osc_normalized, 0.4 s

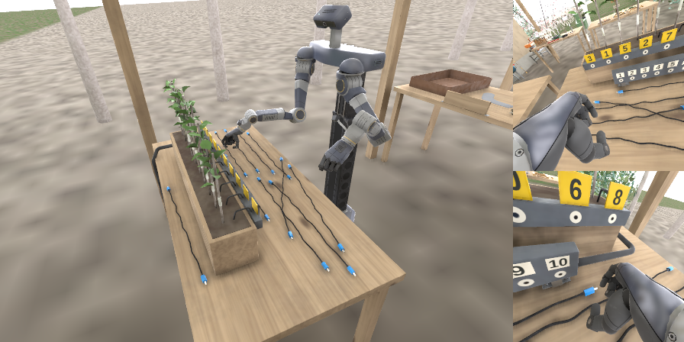R 641 -126 52, 27 28 -92, 71 -70 0, 20, tips 17 22 106, 17 72 107, 6 44 74, -10 40 66, -22 39 59. L 421 538 225, 10 -28 -96, -94 -34 0, 16, tips 17 -25 107, 17 -69 107, 6 -44 74, -10 -40 66, -21 -39 60. Base. Camera 1034 1327 854, -30 -78 -55, -92 39 -5

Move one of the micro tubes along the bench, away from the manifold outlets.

[0.175, 0.052, -0.198, 0.000, 0.000, 0.000, 0.58, 0.000, 0.000, 0.000, 0.000, 0.000, 0.000, 0.000, 0.000, 0.000, 0.000, 0.000, 0.000, 0.000, 0.000, 0.000, 0.001, 0.000, 0.000, 0.000, 0.000, 0.000, 0.66, 0.000, 0.000, 0.000, 0.000, 0.000, 0.000, 0.000, 0.000, 0.000, 0.000, 0.000, 0.000, 0.000, 0.000, 0.000, 0.000, 0.000, 0.000]
